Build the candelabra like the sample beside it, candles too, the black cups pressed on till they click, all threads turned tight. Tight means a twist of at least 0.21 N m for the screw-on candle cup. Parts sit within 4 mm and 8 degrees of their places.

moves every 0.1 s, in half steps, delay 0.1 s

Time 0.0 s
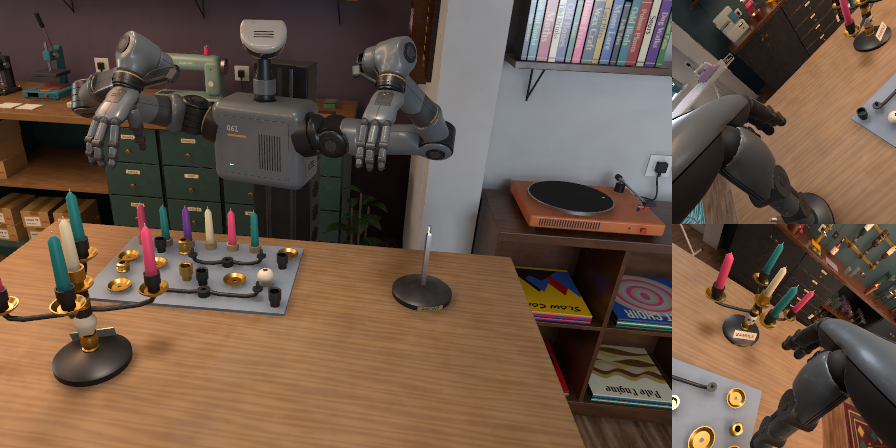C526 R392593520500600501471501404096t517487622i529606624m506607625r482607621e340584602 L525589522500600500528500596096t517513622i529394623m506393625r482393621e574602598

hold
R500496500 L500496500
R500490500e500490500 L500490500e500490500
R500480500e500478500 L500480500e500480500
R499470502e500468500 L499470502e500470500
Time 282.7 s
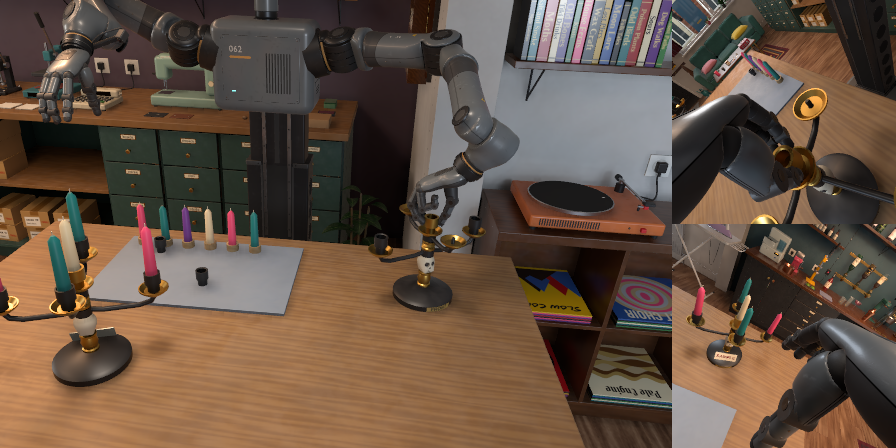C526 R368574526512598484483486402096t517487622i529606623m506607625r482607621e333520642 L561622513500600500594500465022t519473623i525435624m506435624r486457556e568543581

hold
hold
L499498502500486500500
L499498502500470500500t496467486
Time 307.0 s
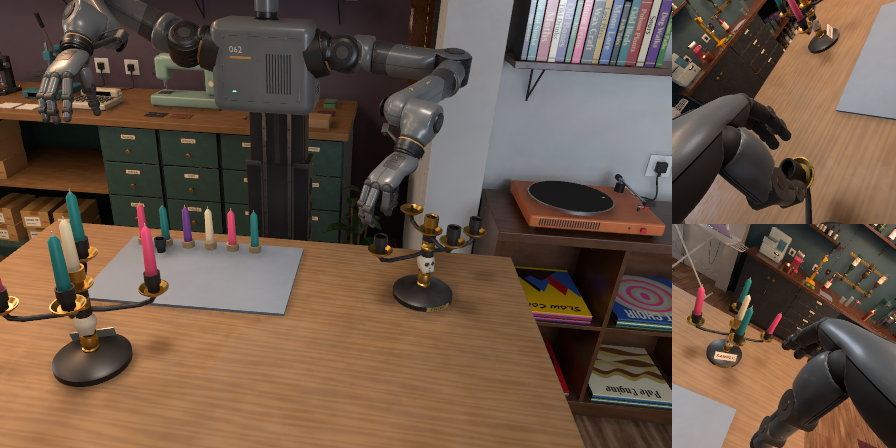C526 R368574526512598484483486402096t517487622i529606623m506607625r482607621e333520642 L525617506498600499567502574051t517487623i527419625m506419625r487460566e578558604

R503500499 L399514532500522500500
L398516530500524500500
L396516529500524500500
L396516529500524500500
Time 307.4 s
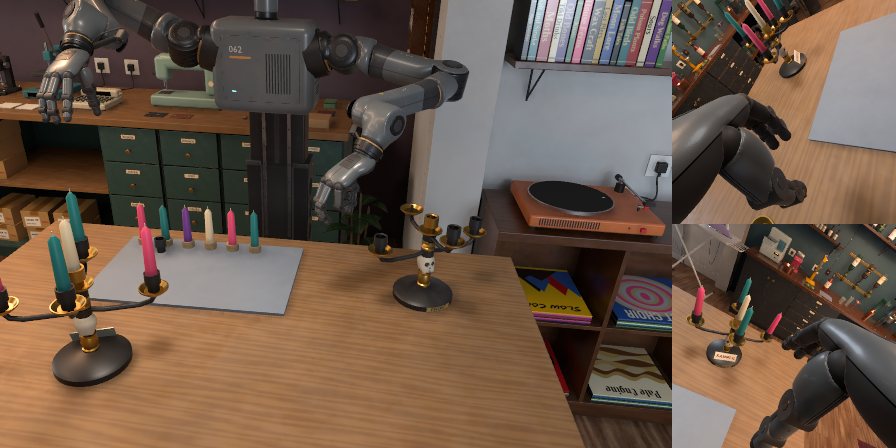C526 R368574526511598484483486402096t517487622i529606623m506607625r482607621e333520642 L506620512498600499577502563051t517487623i527419625m506419625r487460566e576565600

L396516531500524500500
L398516532500524500500
L398516530500526500500
L398516530500526500500
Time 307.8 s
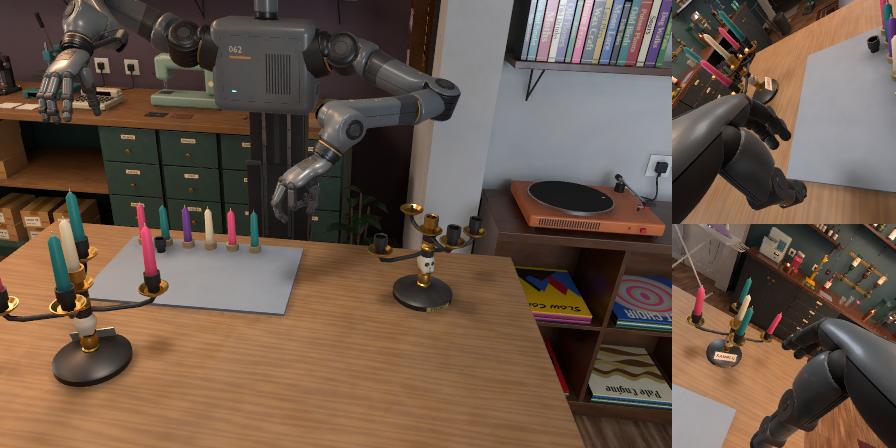C526 R368574526511598484483486402096t517487622i529606623m506607625r482607621e333520642 L483624519499600500588501548051t517487623i527419625m506419625r487460566e569575591

L398518530500524500500
L396518529500524500500
L396518529500524500500
L398520530499524502500
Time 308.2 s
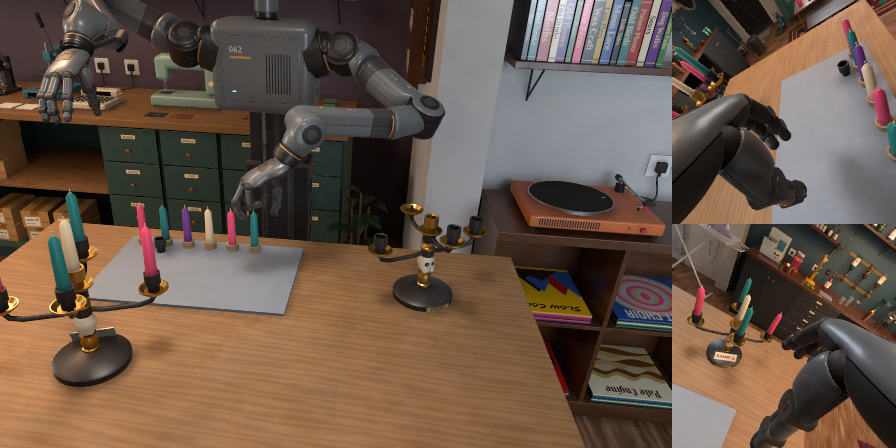C526 R368574526511598484483486402096t517487622i529606623m506607625r482607621e333520642 L461628525499600500595500531051t517487623i527419625m506419625r487460566e558584580

L398522532499524502500
L398522532500522500500
L398522530498522499500
L398522530499522502500
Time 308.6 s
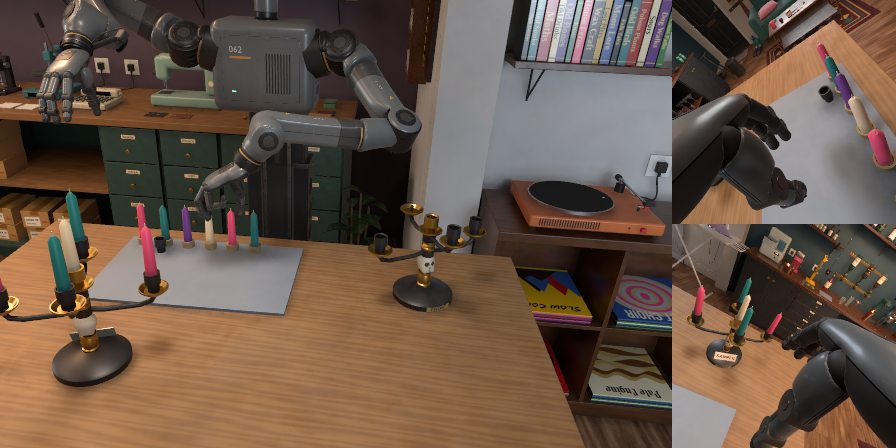C526 R368574526511598484483486402096t517487622i529606623m506607625r482607621e333520642 L438633531500600501599500514051t517487623i527419625m506419625r487460566e542590571

L398524530499522502500
L398526530500520500500
L401530529500520500500
L405532530499518502500
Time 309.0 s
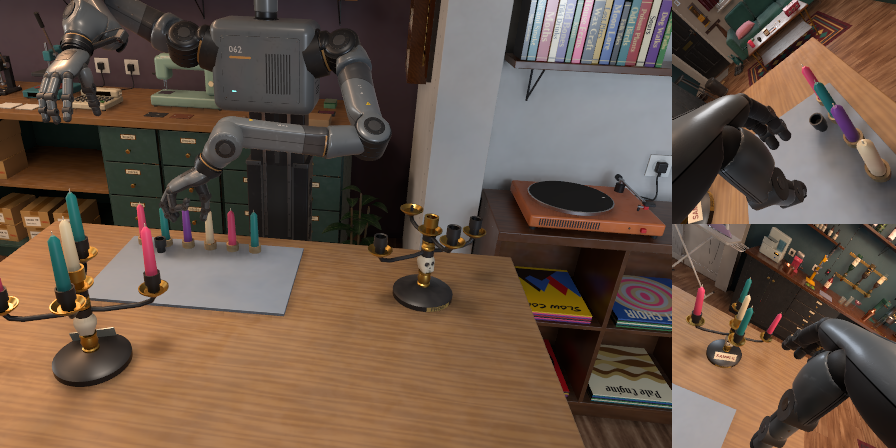C526 R368574526511598484483486402096t517487622i529606623m506607625r482607621e333520642 L413639538500600501600500495051t517487623i527419625m506419625r487460566e518593564

L415534525499516502500
L429534520499514502500
L452532515499510502500
L471530509
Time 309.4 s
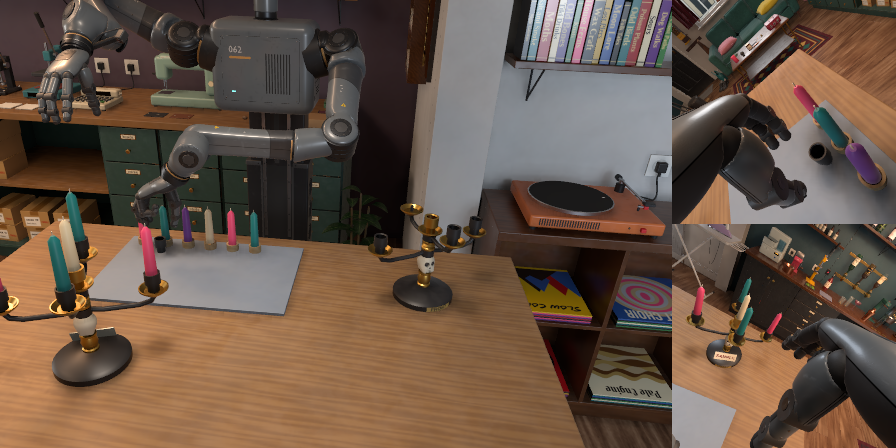C526 R368574526512598484483486402096t517487622i529606623m506607625r482607621e333520642 L397646543500600501599500484051t517487623i527419625m506419625r487460566e505594564

L488518504500502500500
hold
hold
hold
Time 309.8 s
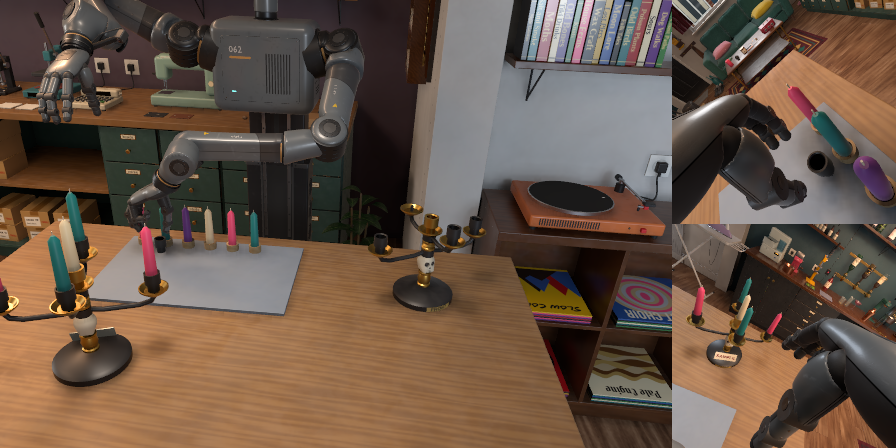C526 R368574526512598484483486402096t517487622i529606623m506607625r482607621e333520642 L394650544500600500598500482051t517487623i527419625m506419625r487460566e501594565

L502516507t500497500i500503500m500503500
L503534516t500495500i500505500m500505500
L506540519t500495500m500505500
L505536517t500496500i500505500m500505500
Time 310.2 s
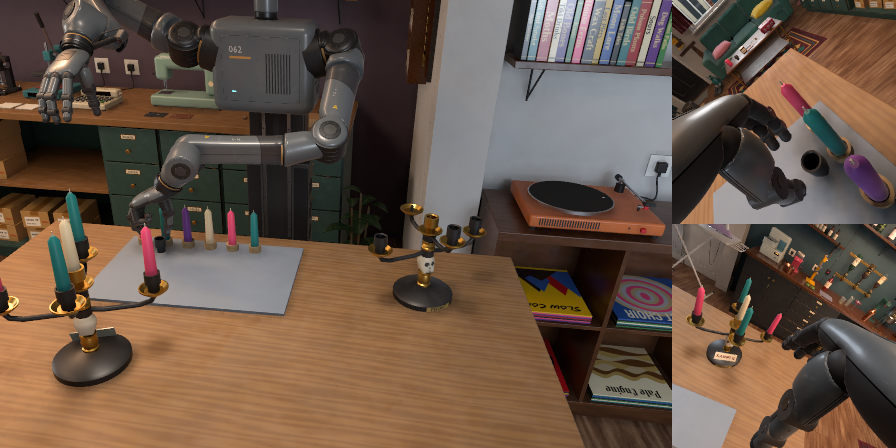C526 R368574526512598484483486402096t517487622i529606623m506607625r482607621e333520642 L394655546500600501598500482044t517484623i526423625m506423625r487460566e501597566

L504532514t500496500i500505500m500505500
L502526511t500496500i500505500m500505500
L501520509i500505500m500505500
L501514504t500496500i500505500m500505500
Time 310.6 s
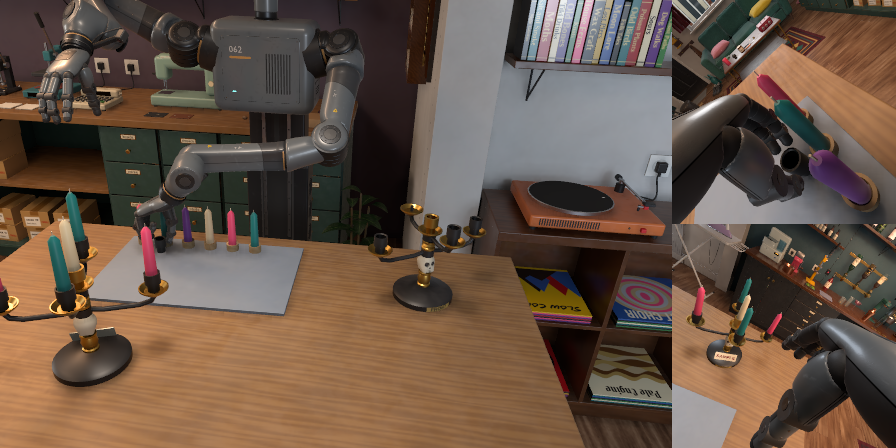C526 R368574526512598484483486402096t517487622i529606623m506607625r482607621e333520642 L395661549500600500598500482033t517479623i526429625m506429625r487460566e501599568

L501506503t500496500i500505500m500505500
Lt500496500i500505500m500505500
Lt500496500i500505500m500505500
Lt500501500i500505500m500501500
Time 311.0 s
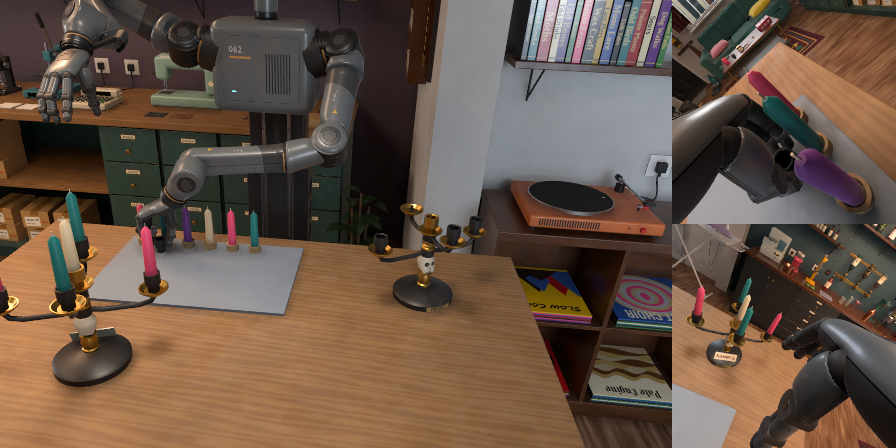C526 R368574526512598484483486402096t517487622i529606623m506607625r482607621e333520642 L395662549500600500598500482025t517476624i525434625m506435625r487460566e501600569

L501500498t500495499i500502499m500502499
Lt501488497i500503498m500505497r500500498
Lt501485496i500504498m500506497r500500497
Lt501489498i500504499m500504498r500500497
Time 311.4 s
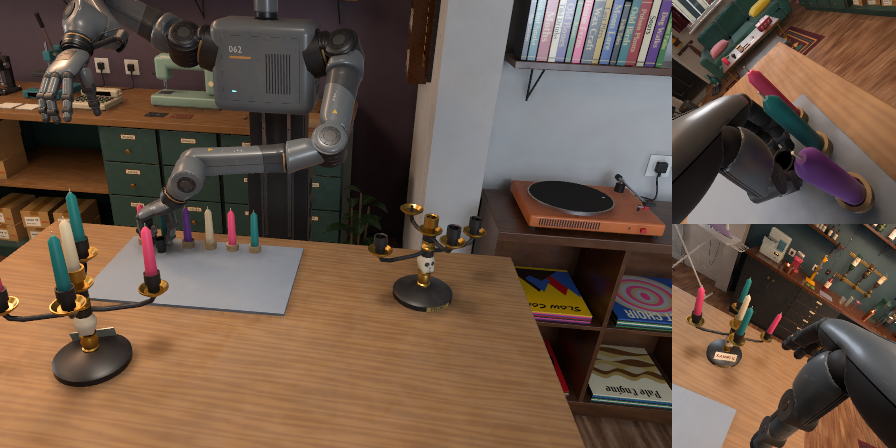C526 R368574526512598484483486402096t517487622i529606623m506607625r482607621e333520642 L395662549500600500598500482022t517474623i525436624m506436624r487460565e501600569

L499496502i500505499m500505498r500500497
L500490500t501490498i500506499r500500497
L501476496t501489498r500500497
L503462492m500506498r500500497
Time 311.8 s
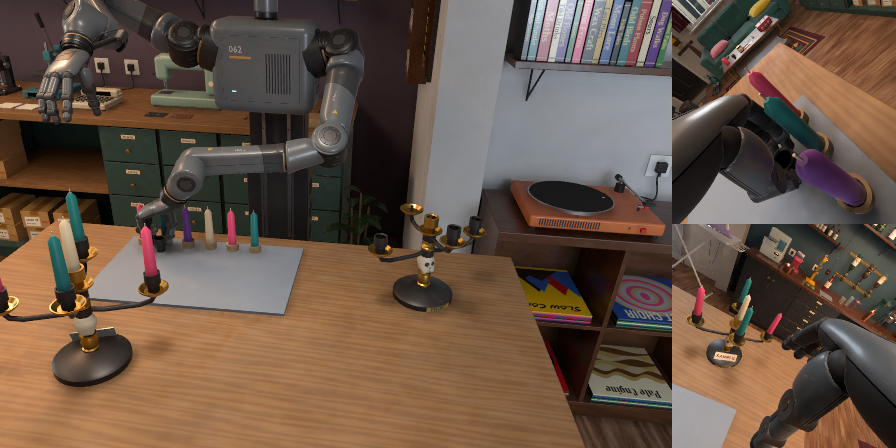C526 R368574526512598484483486402096t517487622i529606623m506607625r482607621e333520642 L395662549500600500598500482021t517474623i525436624m506436624r487460562e501599569

L511446481t501488497
L525434471r500499498
L548430466t502486497i499507498m500507498e547470476
L569434467500502500500t502486496m500508497r500499499e565470478
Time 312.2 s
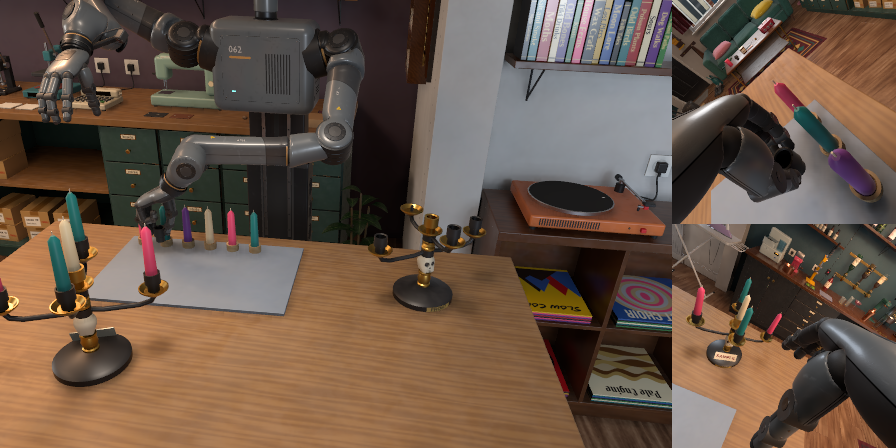C526 R368574526512598484483486402096t517487622i529606623m506607625r482607621e333520642 L397651545500600500598500482021t517474623i525436625m506436624r487459558e505596565

L583442470i499508498r500499499
L592448475500502500500r500499499
L596456481500502500500r500499499
L600462482
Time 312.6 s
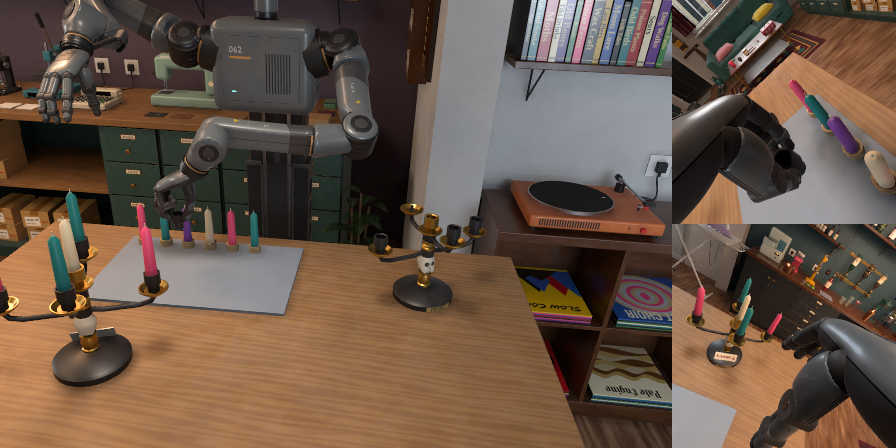C526 R368574526512598484483486402096t517487622i529606623m506607625r482607621e333520642 L414638539500600500598500481021t517474623i525436625m506436624r487458557e520591563

L599466484501502498500
L600468487
L604472488500502500500
L604474488500504500500
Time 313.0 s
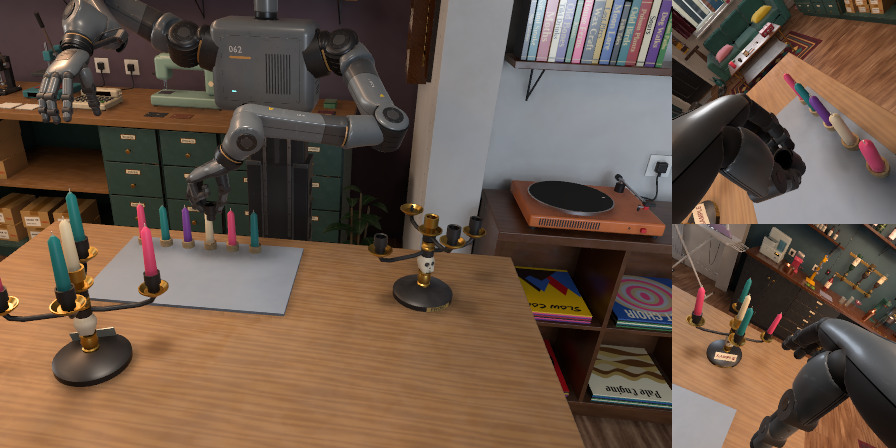C526 R368574526512598484483486402096t517487622i529606623m506607625r482607621e333520642 L435630535500600499598500480021t517474623i525436625m506436624r486457557e538586566

L604476488
L605478490503502499500
L605478490503502499500e566460540
L605478490
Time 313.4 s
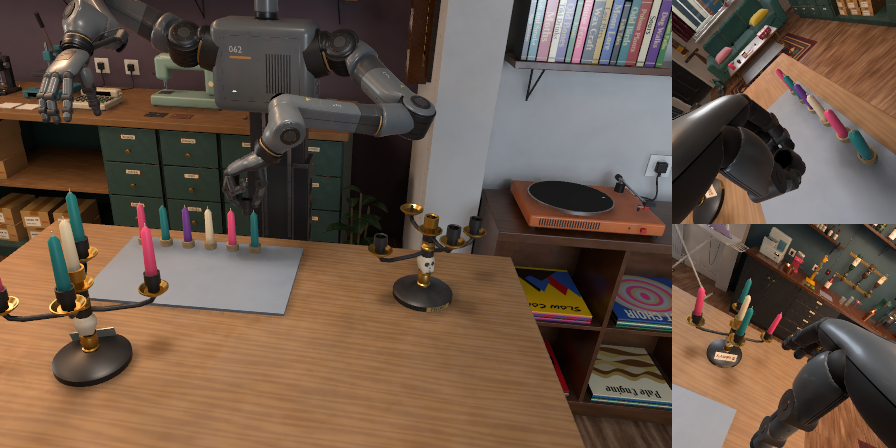C526 R368574526512598484483486402096t517487622i529606623m506607625r482607621e333520642 L460624533499600500598500478021t517474623i525436625m506436624r486457557e558578576

L607480491501502498500
L606482493
L606482493500502500500
L606484493
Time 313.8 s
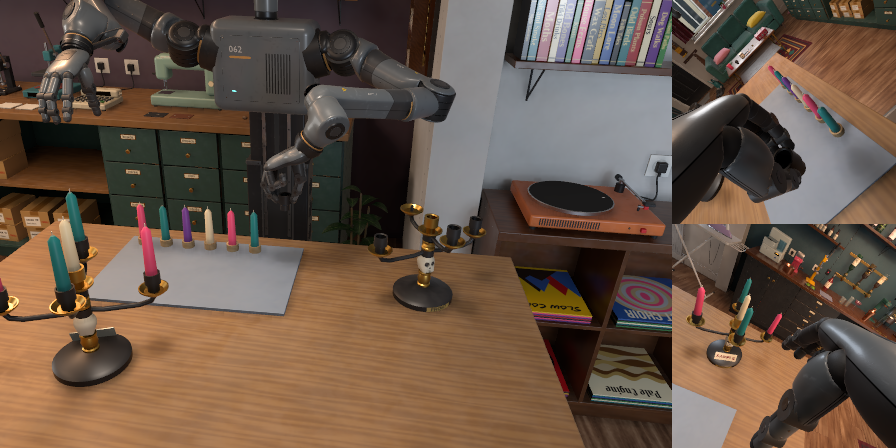C526 R368574526512598484483486402096t517487622i529606623m506607625r482607621e333520642 L483619531500600499597500477021t517474623i525436625m506436624r486457557e569569587

L606484493503502499500
L605484492503502499500e528454540
L605484492e522456535
L605486492500502500500e518460534
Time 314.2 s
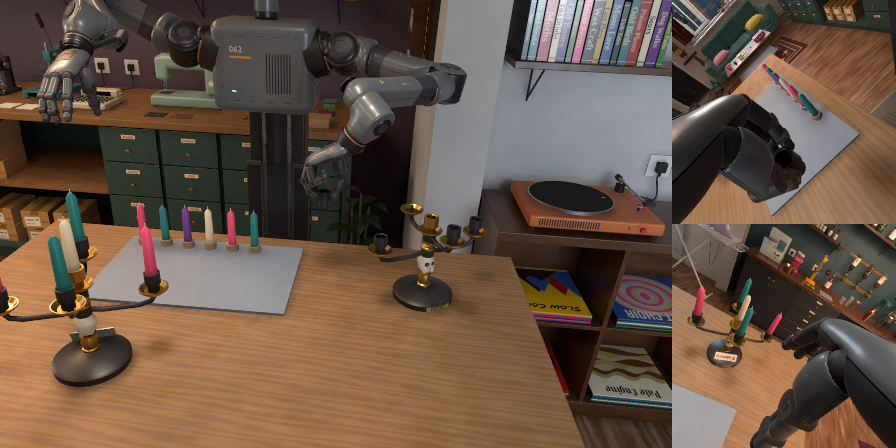C526 R368574526512598484483486402096t517487622i529606623m506607625r482607621e333520642 L503616530500600500597500476021t517474623i525436625m506436624r486457557e575562594

L606488495e515460531
L606486495501502498500
L605488497501502498500
L603490496
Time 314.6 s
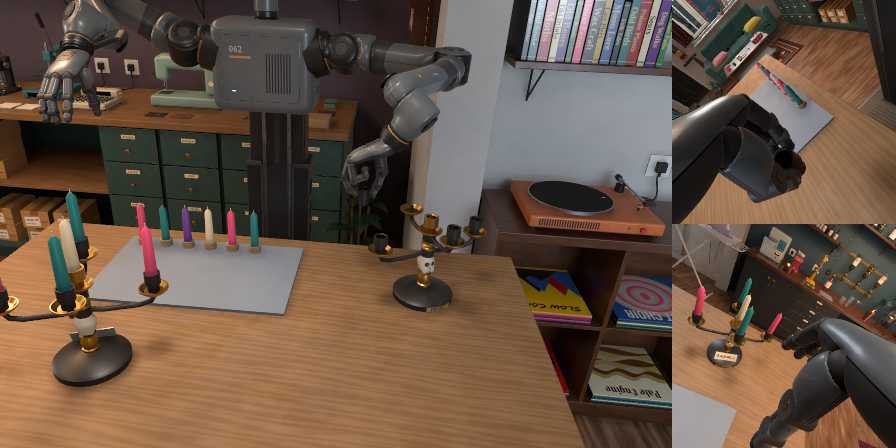C526 R368574526512598484483486402096t517487622i529606623m506607625r482607621e333520642 L526613529499600500597500475021t517474623i525436625m506436624r486457557e578554602

L591492496
L577494498501502498500
L559498500
L542502502
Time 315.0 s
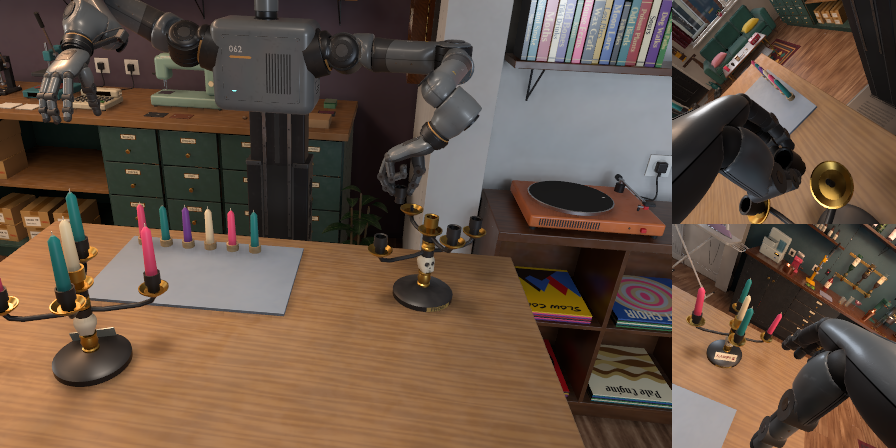C526 R368574526512598484483486402096t517487622i529606623m506607625r482607621e333520642 L548611529500600500596500474021t517474623i525436625m506436624r486457557e579550605

L522502504
L508500503500500500500
hold
L498500499
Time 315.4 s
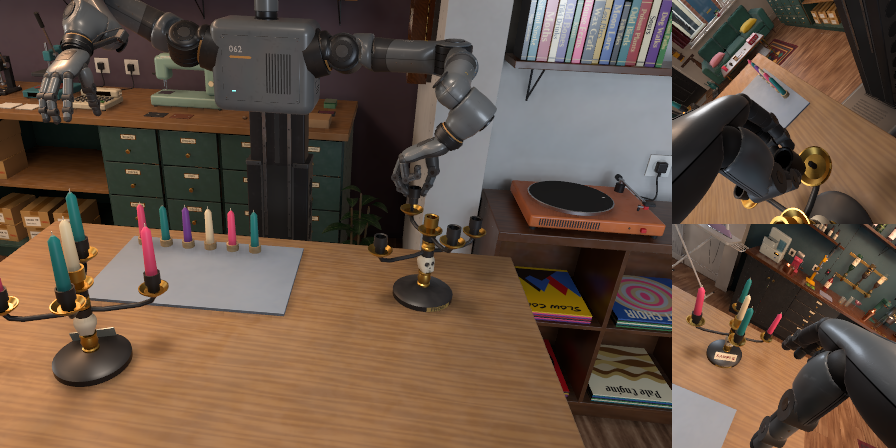C526 R368574526512598484483486402096t517487622i529606623m506607625r482607621e333520642 L552611529500600500596500474021t517474623i525436625m506436624r486457557e579550605

L497502501t503481495i499510497m500509497
L500506511504500499500t504468488i499517494m500515494r500500501
L502510520508500501500t506460482i498521491m500519491
L501514515t506460481m500520490
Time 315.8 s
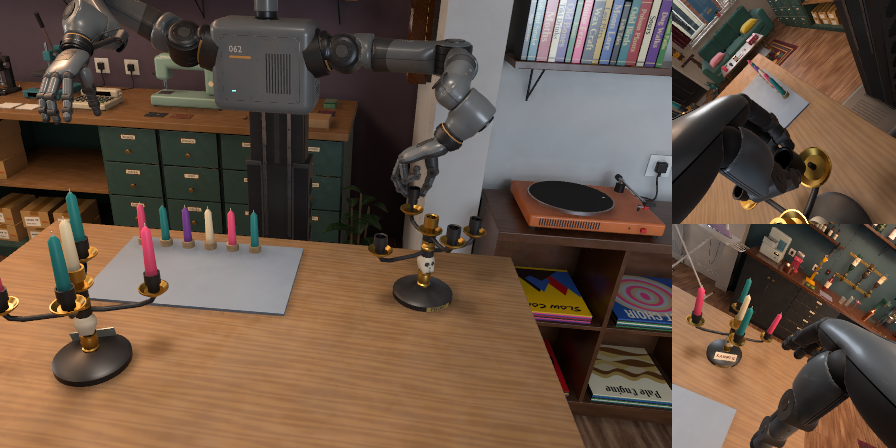C526 R368574526512598484483486402096t517487622i529606623m506607625r482607621e333520642 L552612530500600501596500473020t517473623i525436625m506437625r486457557e579550605

L499518508t506459481i498523491m500521490r500500499
L499522502
L500522500
L496520499
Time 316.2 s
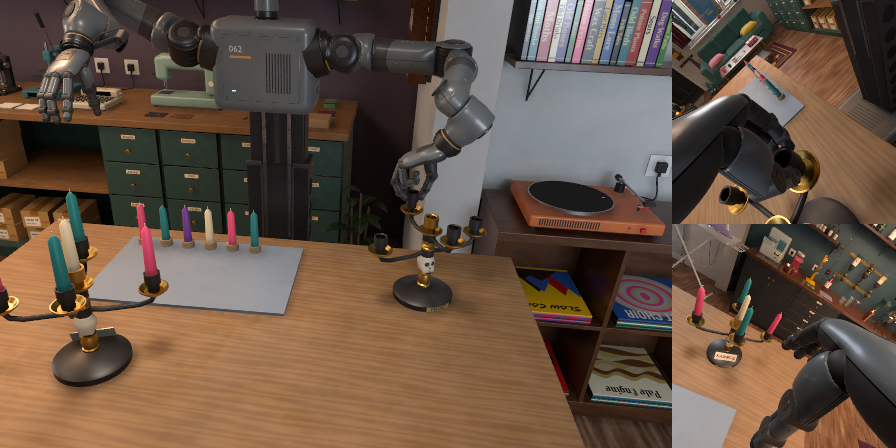C526 R368574526512598484483486402096t517487622i529606623m506607625r482607621e333520642 L552616532500600503596501474019t516472623i525437625m506437625r486457557e579551606

L492516497
L491516497
L492520497
R499502496 L493522495
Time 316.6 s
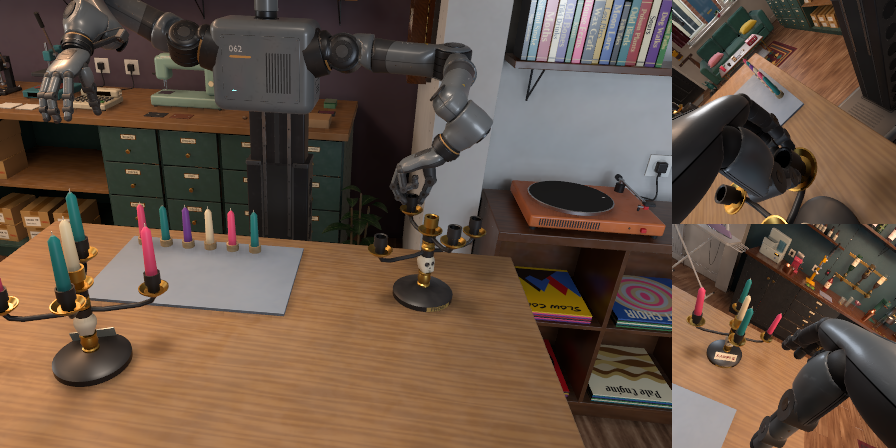C526 R368573526512598484483486402096t517487622i529606623m506607625r482607621e333520642 L552618532500600503596501474019t517473623i525438625m506438624r486457556e579553605

L493526495
L492528497e499508497
R499502496 L495530496e499510497
R500502494 L495534496e499514497
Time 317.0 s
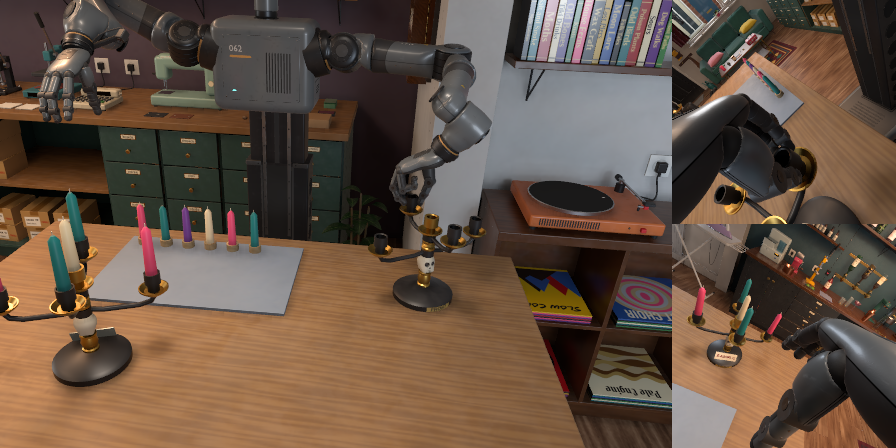C526 R368573527512598484483486402096t517487622i529606623m506607625r482607621e333520642 L551619532500600503597501474018t517474623i525438624m506439624r486457556e579553605

L495534496e499518497
Le499516497
hold
L497530497
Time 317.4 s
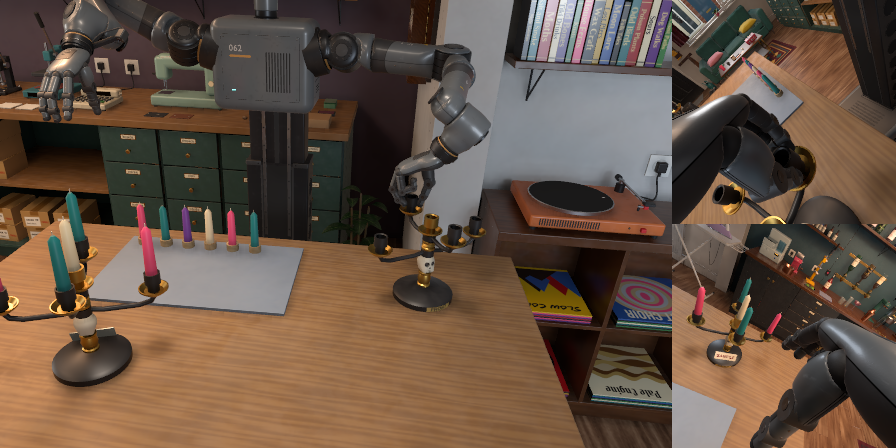C526 R368573527512598484483486403096t517487622i529606623m506607625r482607621e333520642 L551620532500600502596500474018t518474624i525439624m506440623r486457556e579554605

R503502491
L497528497
L501518498
R503502491 L504508501
L506500502
L506494502
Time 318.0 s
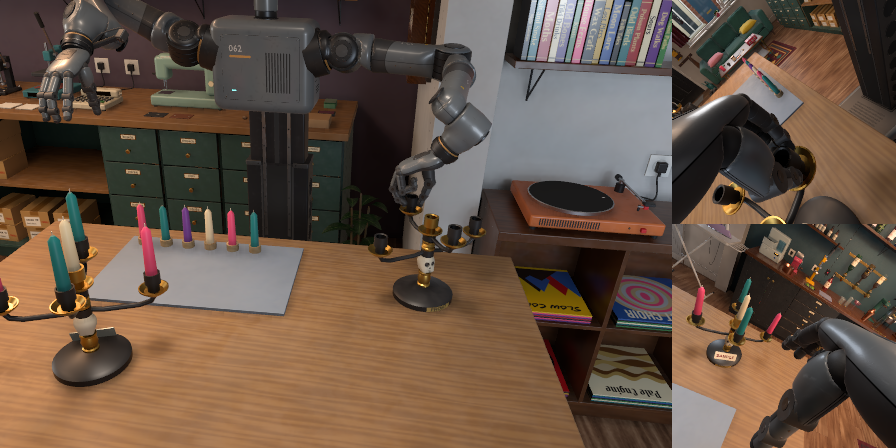C526 R368574526512598484483486403096t517487622i529606623m506607625r482607621e333520642 L551619532500600503596501473018t518474624i525438624m506440623r486457556e579553605

L504494501
L504494501
Lt504458480m500520490
R502500501
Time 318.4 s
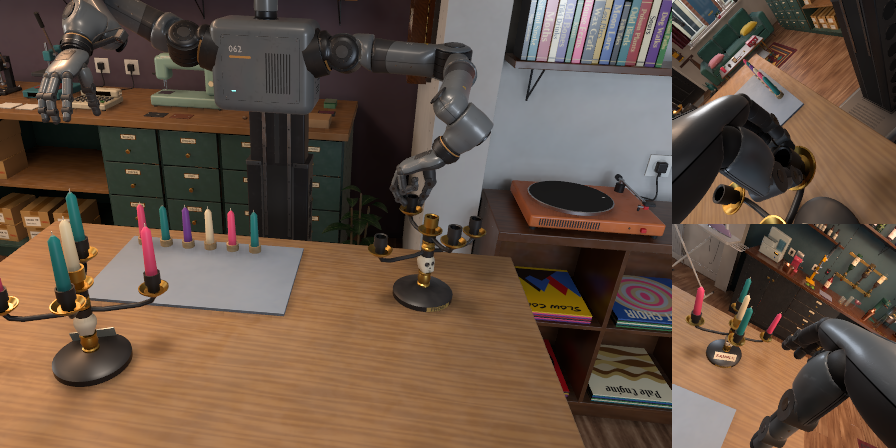C526 R368574526512598484482486403096t517487622i529606623m506607625r482607621e333520642 L552619532499600504596502473018t518473624i525437625m506439624r486457556e579553605

hold
L503496503t503467487i499517493m500516492
Lt501488497i500506498m500506498
R499500504 L504498501t500501500i500499500m500499500
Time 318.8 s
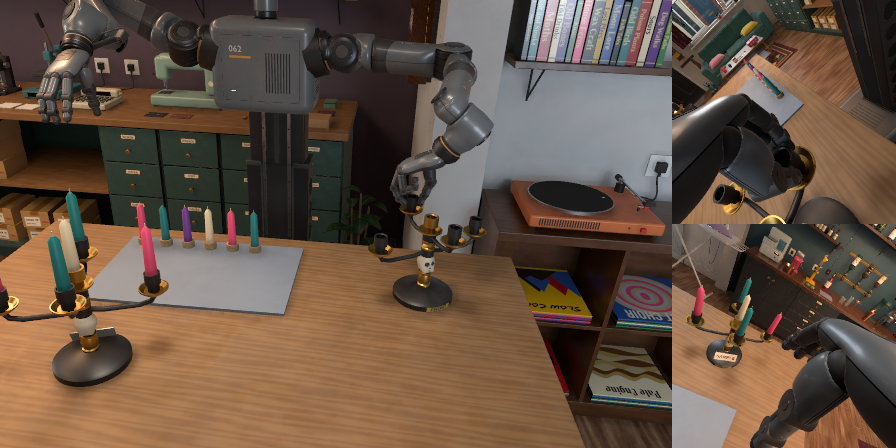C526 R368574525512598484482486402096t517487622i529606623m506607625r482607621e333520642 L552619532499600503596502474019t518473624i525437625m506439624r486457556e579552606

L504496501t500501500i500499500
L502492501t500502500i500499500m500499500
L499482497t500502500i500499500m500499500
L491468490t500505499i500495499m500495499r500501502
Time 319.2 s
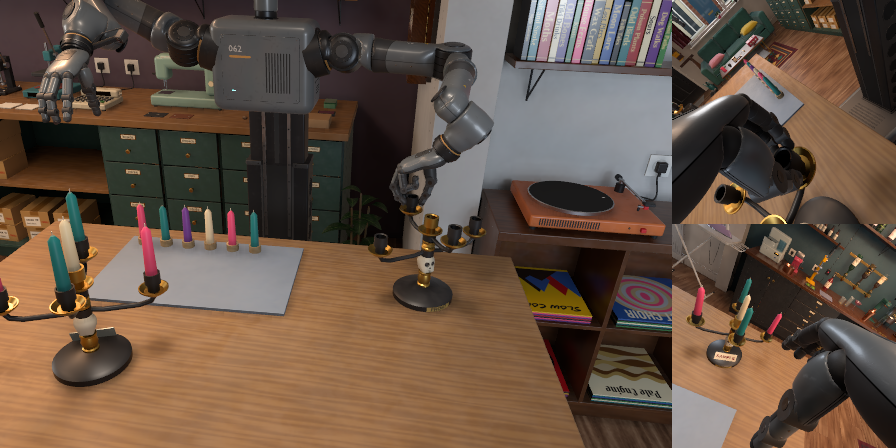C526 R368574526512598484483486402096t517487622i529606623m506607625r482607621e333520642 L552618532499600504596502474024t518476624i525434625m506435625r486457556e579552606

L468460482500496500500t500508499i501489499m500488499r500501505
R497500501 L438460476500490500500t500506500m500489500r500501505
L414470485500486500500t499503500r500501506e498494489
L399480496500484500500i500499500r500501505e498488493
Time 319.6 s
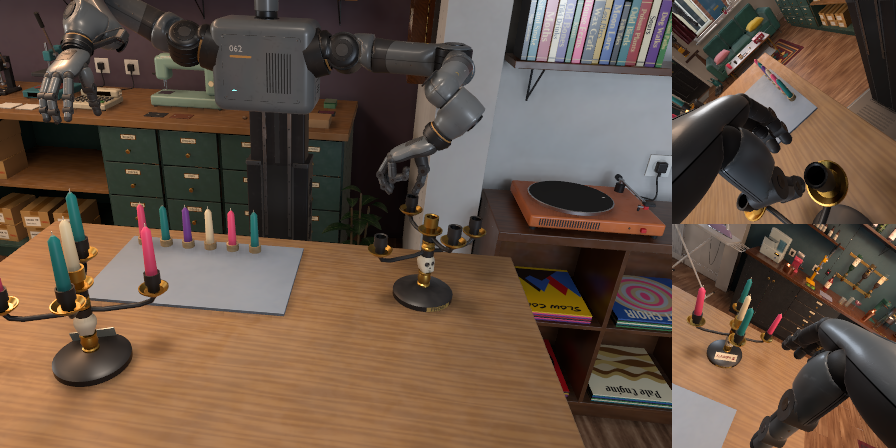C526 R368574526511598484483486402096t517487622i529606623m506607625r482607621e333520642 L543610528499600503598501478042t517483623i526424624m506424624r487459561e579552604

L394488505500482500500r500501504
L394494511500480500500
L393498515500478500500r500500501
L394502518497478501500
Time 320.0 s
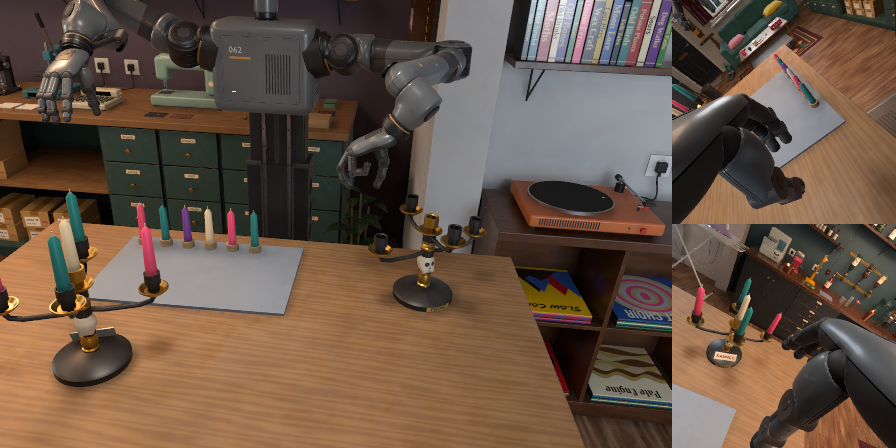C526 R368574526512598484483486402096t517487622i529606623m506607625r482607621e333520642 L517608529500600504600500494043t517483623i526424624m506424624r487460566e578551602

R503500499 L393506520497478501500
L395508520499478502500
R500500500 L395508520499478502500
L395510520498478499500
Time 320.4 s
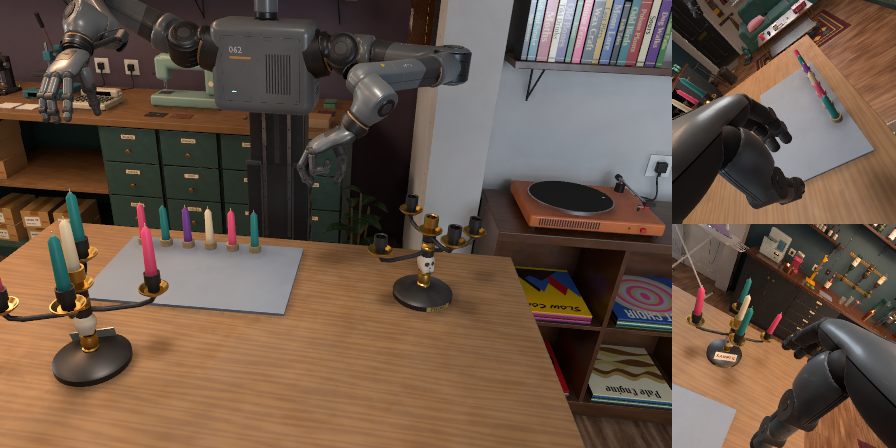C526 R368574526511598484483486402096t517487622i529606623m506607625r482607621e333521642 L494609533499600503599500510043t517483623i526424624m506424624r487460566e577555598

L395512522498478499500
L394512524497476501500
L394514524497476501500
L394514524497478501500
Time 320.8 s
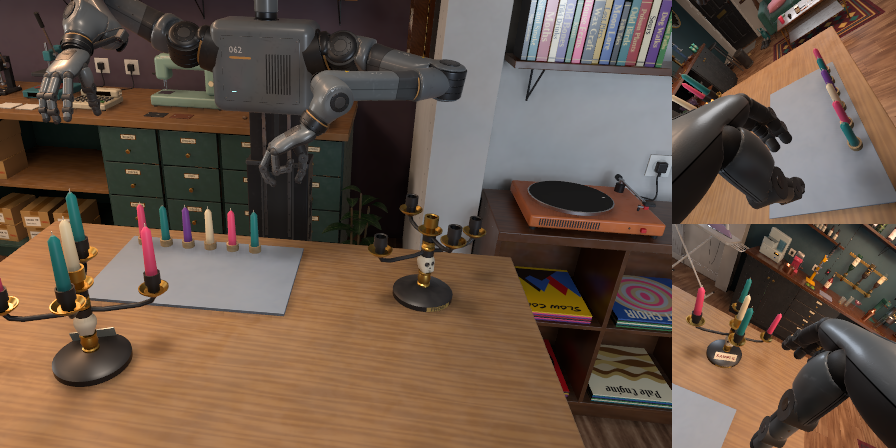C526 R368574526511598484483486402096t517487622i529606623m506607625r482607621e333521642 L475611537500600502597500525043t517483623i526424624m506424624r487460566e573562592

L394514524499478502500
L395516522500476500500
L396518523498476499500
L396520525498478499500
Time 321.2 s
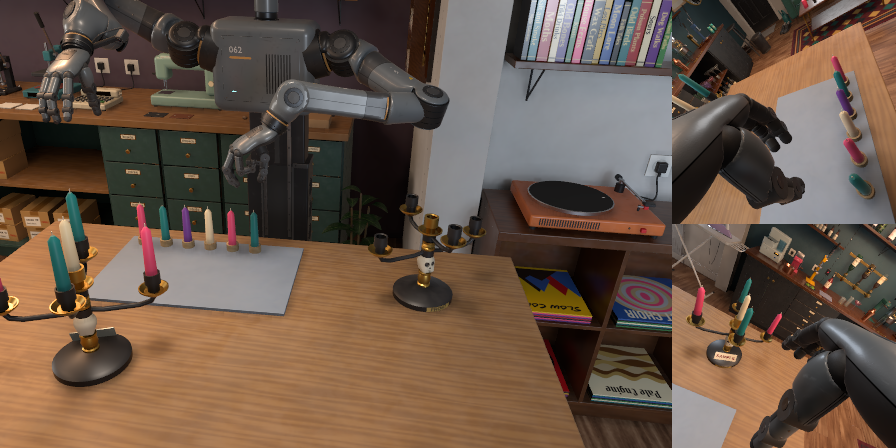C526 R368574526511598484483486402096t517487622i529606623m506607625r482607621e333521642 L449615543500600502590500543043t517483623i526424624m506424624r487460566e557580576

L395520527497478501500
L398522525497478501500
L398524525500480500500
L398526525500480500500
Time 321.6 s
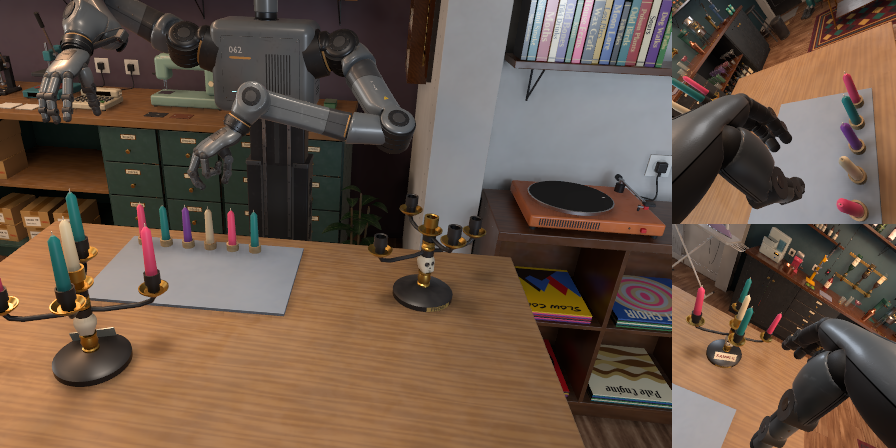C526 R368574526511598484483486402096t517487622i529606623m506607625r482607621e333521642 L429619548499600501584500555043t517483623i526424624m506424624r487460566e541589570

L400528524498482499500
L404532526498482499500
L415534523500484500500
L430534518500488500500
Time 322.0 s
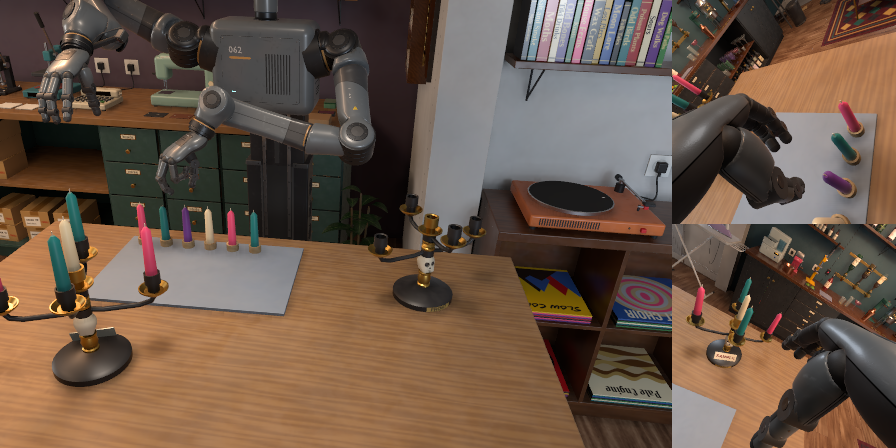C526 R368574526511598484483486402096t517487622i529606623m506607625r482607621e333521642 L408626553500600500575500566043t517483623i526424624m506424624r487460566e518596566

L454534511499492502500
L474532508499494502500
L490520503
hold
